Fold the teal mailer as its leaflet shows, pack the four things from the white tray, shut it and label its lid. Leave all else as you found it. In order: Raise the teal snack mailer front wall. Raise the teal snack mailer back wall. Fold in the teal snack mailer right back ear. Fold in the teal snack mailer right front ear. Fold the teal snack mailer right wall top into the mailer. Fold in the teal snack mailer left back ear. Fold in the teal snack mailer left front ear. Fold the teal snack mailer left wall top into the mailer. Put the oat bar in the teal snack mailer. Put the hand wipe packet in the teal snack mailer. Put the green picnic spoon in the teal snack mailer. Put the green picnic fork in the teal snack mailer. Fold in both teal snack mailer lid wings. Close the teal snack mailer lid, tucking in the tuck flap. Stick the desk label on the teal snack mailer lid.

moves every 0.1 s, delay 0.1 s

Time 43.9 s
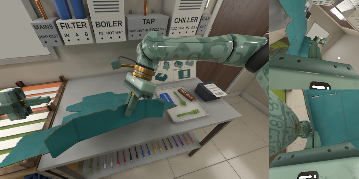C542 R494575300465582454454527585003e585529314 L418577319597503525493407537000e376574234 E486542

hold
hold
R500499499
L500499499
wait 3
L502515493499500500540
L503530487497500499540
L503537485496500499540
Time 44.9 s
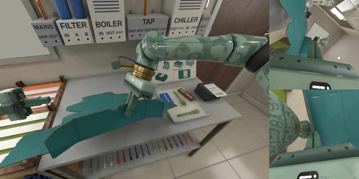C542 R494575299465582454454528584003e585529314 L419581317597503525493408538031e376576231 E486542

L505536486496500499500
L511532490497500499500
L518528495498500499500
L526520504
L532513511
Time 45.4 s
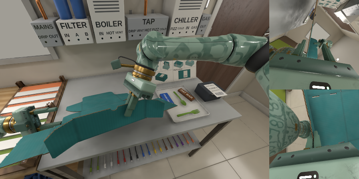C542 R494575300465582454454527585003e585529314 L424599313597502525491410543055e379582229 E486542

L533508514
L530506513
L526504511
L521503509
L512501506
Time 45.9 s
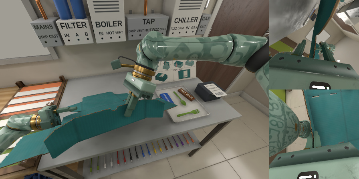C542 R494575299465582454454527585003e585529314 L440603319597502525491410543055e385588235 E486542

L504500502
hold
hold
L500499499500500500460
L500499499500500500460
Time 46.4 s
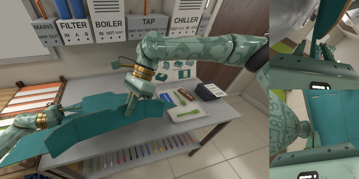C542 R494575299465582454454527584003e585529314 L442603320597503525491410543054e385588236 E486542

L500499500500500500460
L500500500500500500477
hold
hold
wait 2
R500504499501501500500 L501500502507502503500
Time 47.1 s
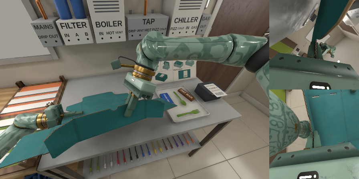C542 R494575299465582454454527585003e585529314 L442603320597502525491410543003e385588236 E486542

R501509498502501500500 L501500505515503506500
R501512498503501500500 L502501507519504508500
R501514498503502500500 L503503506520504508500
R501517498503502499500 L504503506523504509500
R501519498503502500500e501505500 L504504506525505509500
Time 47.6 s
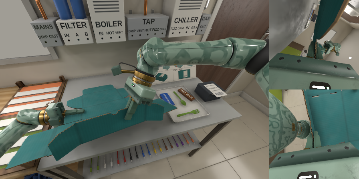C542 R494581299464584459456524587003e586532314 L443604324598507521503401517003e388587241 E486542

R501520498504503500500 L505505506528505510500
R501522498504503500500 L506506505529506511500
R501524497504503500500 L506506503530506511500
R501525497505504500500 L507507502531506511500
R502525497505504500500 L508508500531505510500
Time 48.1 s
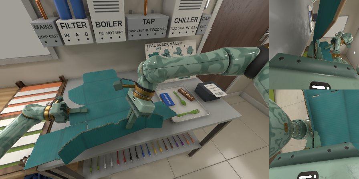C542 R494593297463587467461518590003e586536314 L445607326597515518520408466003e390587245 E486542

R501526497505503500500 L508509498531505510500
R501526497505503500500 L508511497530505509500
R501525497505504500500 L508511496530505509500
R501524497505504500500 L508511495528505508500
R501524497505503500500 L507512494527504507500
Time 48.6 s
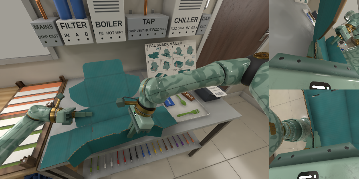C542 R495607296461589478468510594003e586542315 L450612326596521519528444422003e391590243 E486542

R501522497504503499500 L506512494525504506500
R501520497504503499500 L506511494522503506500
R501518498504502500500 L505511494520503506500
R501516498503502500500 L505510495517503505500
R501513498502502500500 L504509496515502504500
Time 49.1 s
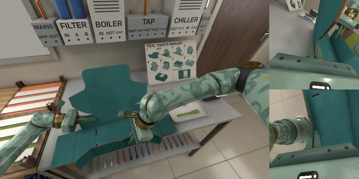C542 R495619295460591486472503596003e585549315 L452618323595522523527483405003e393594239 E486542

R501511498502501500500 L503507496512502503500
L501504497508501502500
R501502499501500499500 L501501499
hold
hold
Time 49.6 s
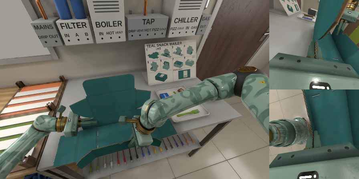C542 R495622294459591489474501597003e585551314 L454621322594523524525498403003e393595238 E486542

R500483501500500499540e498484502
R501464502499503499540
R508459508495512500540
R517467513488523499521
R526479519482533498500
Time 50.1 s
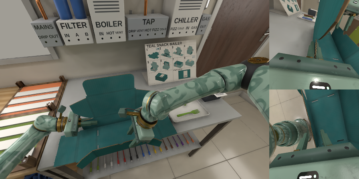C542 R497609297459590489486506599062e591541313 L454621322594522524525498403003e394595238 E486542

R530489523479539498500
R531494524478541498500
R531495524477541498500
R532495524477542497500
R531496523477541497500
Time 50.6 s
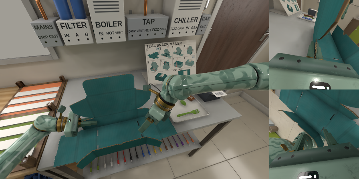C542 R513604309453587485553542574062e609539302 L454621322594522524525498403003e393595238 E486542

R526499522475539498500e517497485
R522502520472537498500
R517505518470535499500
R513508516469533501500
R510510516468532502500
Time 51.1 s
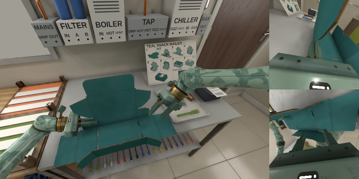C542 R525605320444580478582557496062e615540297 L454621322594523524525498403003e393595238 E486542

R508511516466532502500
R506511515465532503500e499519500
R505512515466531504500e501526497
R505513517467530504500e501531495
R503513520468528504500e499540492
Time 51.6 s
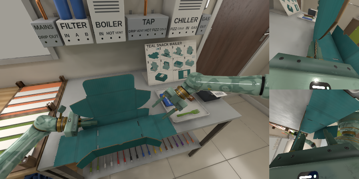C542 R528611329425559471555532423062e615551296 L454621322594523524525498403003e393595238 E486542

R497513527473522506500e490551494
R493516535478517508500e476557500
R488517540485511509500e462555507
R485516540492505510500e448546514
R479514534496501509500e440535517
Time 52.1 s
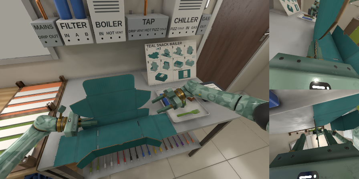C542 R526619346411538476526499403062e599577298 L454621322594523524525498403003e393595238 E486542

R464509513498500505500e454527508
R455504491e479524493
R471499474502500500500e505522479
R491498464e523517472
R498497462e528511472
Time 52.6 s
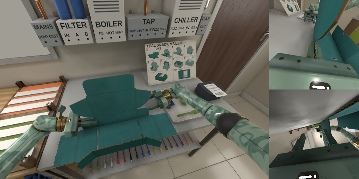C542 R511622346408531475525497403062e592590293 L454621322594522524525498403003e394595238 E486542

R490498462
R479499471
R472499481
R471500493
R475500501
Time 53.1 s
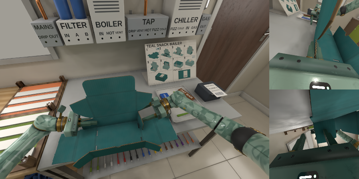C542 R503622331408531476525498403062e594594287 L453621322595523523525498403003e393595238 E486542

R486499504
R495499502
hold
hold
R500500499500500500460
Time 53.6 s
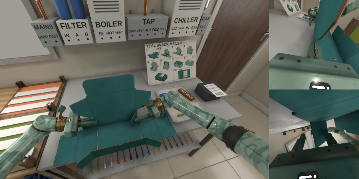C542 R498622332408531475525498403062e591594289 L453621322594523524525498403003e393595238 E486542

R500500499500500500460
R500500500500500500460
R500499500500500500490
R500499500500500500495
hold
